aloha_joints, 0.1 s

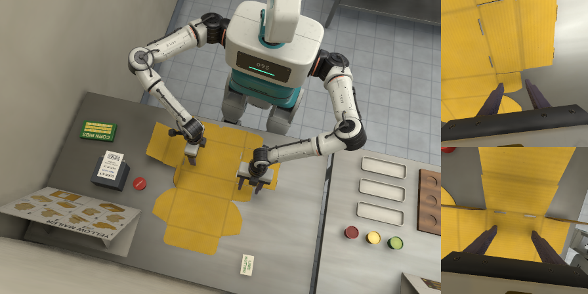R joints 99 36 -115 105 92 -70 -30, 436 -160 869, 0 0 -100, -99 -12 0, 96. L joints 109 22 -127 98 93 -54 81, 509 105 886, 21 -3 -98, -14 99 -6, 60. Torso joints 375. Base. Camera 872 119 2272, -33 -13 -93, -37 93 0
[1.909, 0.391, -2.213, 1.717, 1.627, -0.938, 1.418, 0.47, 1.733, 0.634, -2.008, 1.839, 1.614, -1.214, -0.526, 0.75, 0.375, 0.000, 0.000, 0.000]

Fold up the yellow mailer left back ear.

[1.912, 0.385, -2.217, 1.715, 1.627, -0.936, 1.419, 0.47, 1.690, 0.621, -2.024, 1.820, 1.572, -1.176, -0.535, 0.75, 0.375, 0.000, 0.000, 0.000]
